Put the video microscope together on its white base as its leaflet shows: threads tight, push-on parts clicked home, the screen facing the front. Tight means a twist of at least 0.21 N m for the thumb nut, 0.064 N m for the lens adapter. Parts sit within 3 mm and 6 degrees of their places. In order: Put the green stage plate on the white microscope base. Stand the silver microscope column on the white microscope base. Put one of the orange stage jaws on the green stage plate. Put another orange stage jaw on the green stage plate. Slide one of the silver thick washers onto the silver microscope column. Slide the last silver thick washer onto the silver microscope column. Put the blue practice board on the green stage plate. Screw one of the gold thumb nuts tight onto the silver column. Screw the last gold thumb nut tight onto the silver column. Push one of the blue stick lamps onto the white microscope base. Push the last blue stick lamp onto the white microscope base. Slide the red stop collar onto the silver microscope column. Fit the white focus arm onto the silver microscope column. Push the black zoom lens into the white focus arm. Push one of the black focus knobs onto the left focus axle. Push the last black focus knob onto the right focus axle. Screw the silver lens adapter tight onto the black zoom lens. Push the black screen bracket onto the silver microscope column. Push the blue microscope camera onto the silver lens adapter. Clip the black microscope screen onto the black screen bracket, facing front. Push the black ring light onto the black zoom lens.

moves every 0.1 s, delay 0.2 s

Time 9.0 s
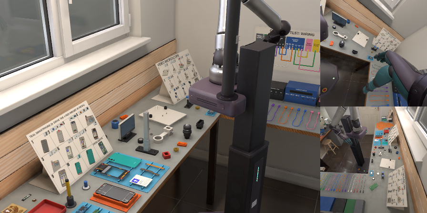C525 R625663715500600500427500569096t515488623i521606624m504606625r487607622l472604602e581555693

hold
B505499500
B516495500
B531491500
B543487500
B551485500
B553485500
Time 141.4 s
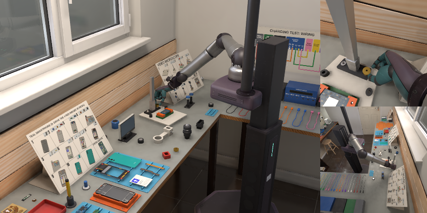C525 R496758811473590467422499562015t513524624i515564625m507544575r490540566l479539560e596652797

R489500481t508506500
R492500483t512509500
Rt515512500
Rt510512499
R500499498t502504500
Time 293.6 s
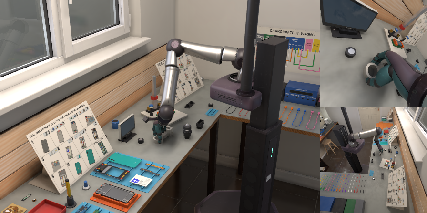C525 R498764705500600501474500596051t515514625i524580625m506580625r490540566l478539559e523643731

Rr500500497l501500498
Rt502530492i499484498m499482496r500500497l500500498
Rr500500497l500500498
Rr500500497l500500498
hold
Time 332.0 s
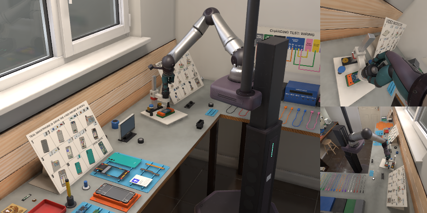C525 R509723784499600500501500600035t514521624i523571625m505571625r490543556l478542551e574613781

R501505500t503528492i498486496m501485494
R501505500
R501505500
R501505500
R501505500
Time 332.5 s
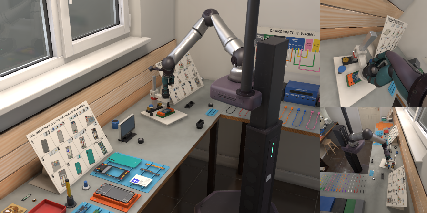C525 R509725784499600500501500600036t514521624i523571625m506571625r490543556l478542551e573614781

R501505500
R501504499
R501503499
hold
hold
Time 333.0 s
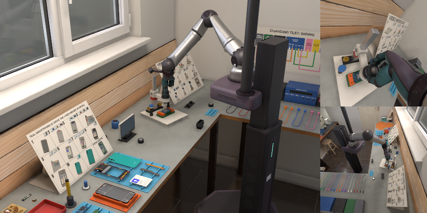C525 R509728784499600500501500600036t514520624i523570625m506571625r490543556l478542551e572616782

R501501500t503531490i498485496m500484494
R501502500t504533489i498484496m500483494
R501504500t504534488i498483495
R501506500m499483493
R501508500
R501509499
R502510499
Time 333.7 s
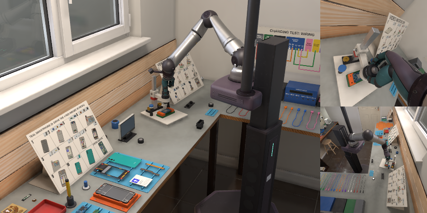C525 R509728784498600500501500600035t514520624i524570625m506571624r490543556l478542551e572617782

R502512499
R502513499
hold
R501499500
hold
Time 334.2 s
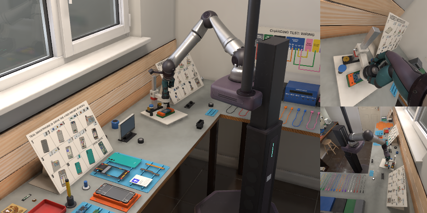C525 R509729784498600500501500600035t514520623i523569625m505570624r490543556l478542551e571617782

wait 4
Rt502520496i499491498m500491498
R501501499t500502500i500499500m500499500
R501500499t500498500i500502500m500502500
Rt500497500i500504500m500504500
R502499499t501492500i500509500m500509500r500499502l500499501
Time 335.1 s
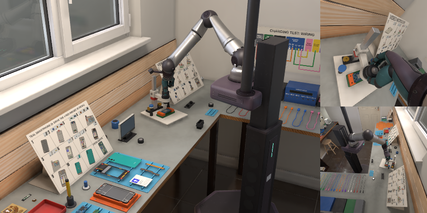C525 R509728784499600500501500600039t514518624i524571625m505572625r490543556l478542551e572616782

R502498499t501490500i500513500m501514500r500498504l500498504
R502492500t501493500i500510500m501509500r500496505l501498506
R499485499t500498500i500504500m501503500r500499506l500500504
R490477492500496502500i500501500r500500504l500500502
R480473481499492504500r500501503l500500502
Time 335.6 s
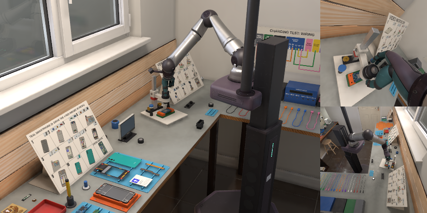C525 R509727784499600500501500600061t515508624i524584625m506585625r490540562l478540556e572615781

R472481466499487506500r500500502e492493492
R469495452499484507500r500500502l501500502e483503493
R469508444499483508500e475513494
R470515441498483508500e471518493
R471518440498482508500l500499501e470520492
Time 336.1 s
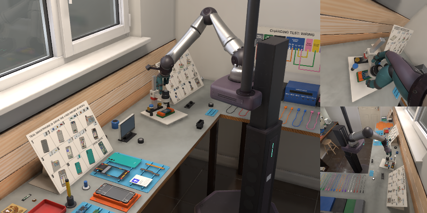C525 R498721770491600498483500599060t515509624i524584625m506584625r490541565l479540559e568613778

R472518440498482508500e469522491
R473519440497482509500e469525490
R474521440496483508500e470527490
R477525440496482508500e470531489
R480528441496482508500e471533488
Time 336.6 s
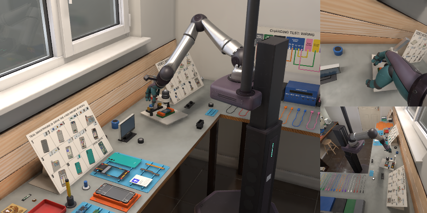C525 R485729744481598491458500591060t515509624i524584625m506584625r490541566l478539560e555622774

R484532442495482508500e474538490
R487536444495483507500
R490539445495483507500
R491540448495485506500
R492538454496488505500
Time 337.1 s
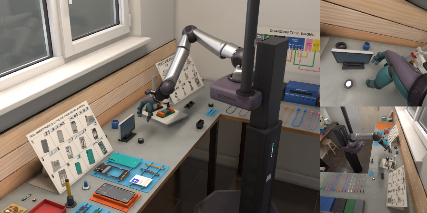C525 R477743719475595479436501577060t515509624i524584625m506584625r490541566l478539560e543638768

R493534463497493504500
R496527475498496503500e489531489
R499520487
R500511495
R501505498
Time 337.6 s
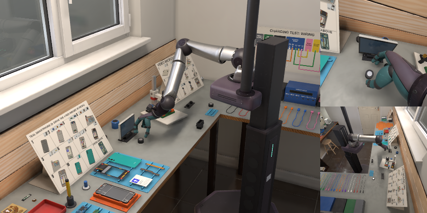C525 R474757704473592472428500569060t515509624i524584625m506584625r490541566l478539560e537653762

hold
hold
hold
R501506501t500507500i500494500m500494500
R501512502t500513500i500488500m500488500
R502516501t500513500i500488500m500489500
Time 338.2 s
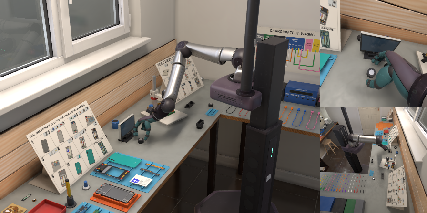C525 R474759703473592472428500569060t515509624i524584625m506584625r490541566l478539560e536655762

R501514501t500510500i500488500m500489500
R501509501t500509500i500489500m500489500
Rt500508500i500496500m500494500
R502502500t500501500m500500499
Rt501510497i499496498m500497498r500500498l501501498
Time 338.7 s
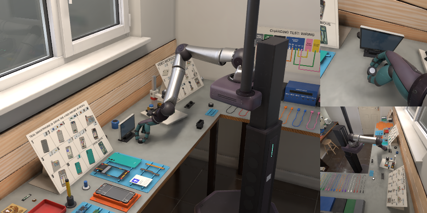C525 R474764704473592472428500569029t515524624i524567626m506568625r490541566l478539560e536658761

Rt501518494i498491497m499492497r500500497
Rt501520494i498490497m499491497r500500497l501500497
Rt501520494i499489497m500489497r500500497l500500498
Rr500500497l500500498
Rm500490497r500500497l501501498
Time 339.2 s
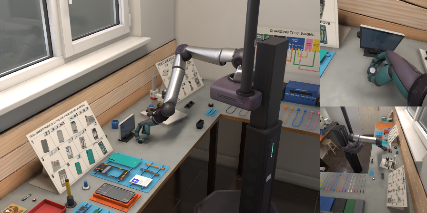C525 R474764704473592472428500569026t515526624i524567625m506567624r490541562l479539556e536659761

Rr500500497l501501498
R501496500500500499500
R501489501501499498500r500501497l500500498
R502479505504499495500e499477500
R503471510507498490500
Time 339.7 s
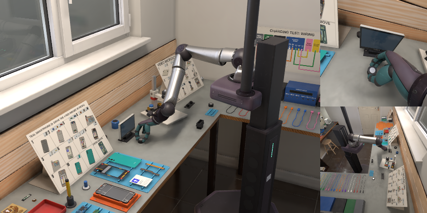C525 R474764704474592472428501569026t515526624i524566625m506567625r490541558l479541553e536657761

R504466515511498485500r499501499l500501499
R505465516513497482500
R505465516514497480500
R505465517514496480500e499458484
R505467519514496480500e501466487
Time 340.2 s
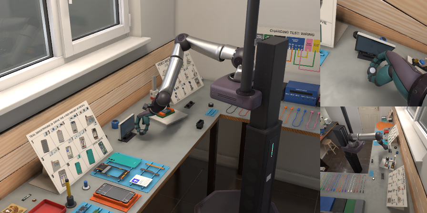C525 R476751710494599486426505567026t515526624i524566625m506567625r490542556l478541552e534639757

R505469523514497480500
R505473528514497479500
R504478535514497479500
R503484543515496480500
R502490552515496480500
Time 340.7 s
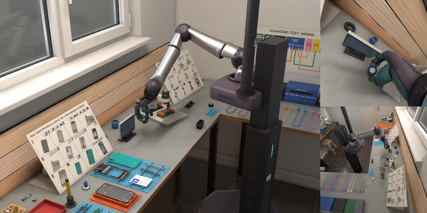C525 R479739722523597507425513565026t515526624i524566625m506567625r490542556l478541552e535627752

R501494557515496481500
R500497561515497481500
R501498562516497481500
R501499562516497481500
R501498562516496481500
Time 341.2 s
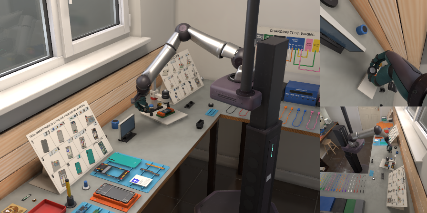C525 R480736747548583529427520565026t515526624i524566625m506567625r490542556l478541552e534629752

R501499562516496481500
R502500562516496482500
R503501562516497482500
R503501558515497483500
R503501551514497485500
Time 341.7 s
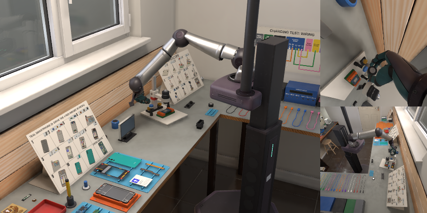C525 R480735774566557548430525567026t515526624i524566625m506567625r490542556l478541552e531637750

R503501540511497489500
R505501528507498492500
R505500517504499496500
hold
R502499504
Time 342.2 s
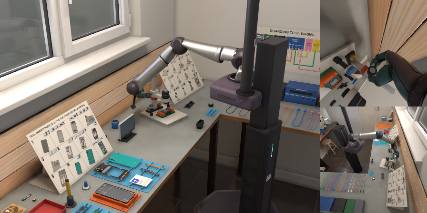C525 R482735790573538557432526569026t515526624i524566625m506567625r490542556l478541552e529646749

hold
hold
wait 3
R502500499501499500500
R502501499501498499500
R502502500
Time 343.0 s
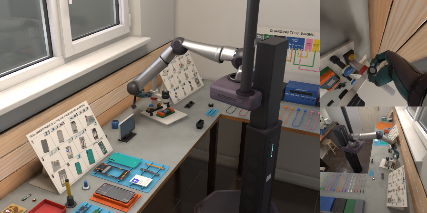C525 R482735791572538558432526569026t515526624i524566625m506567625r490542556l478541552e529646749

R503501501
R504500503
R505499504
R506499504
R506499504
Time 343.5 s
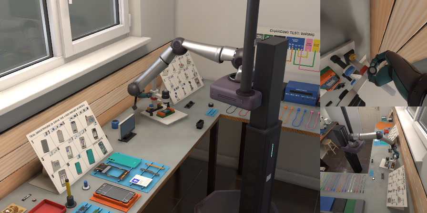C525 R482736792572537559431526568026t515526624i524566625m506567625r490542556l478541552e529646749

R506499504t503520494i497489497m500489496r500501499l500500499
R505499504
R505499504
R505499504
R505500503
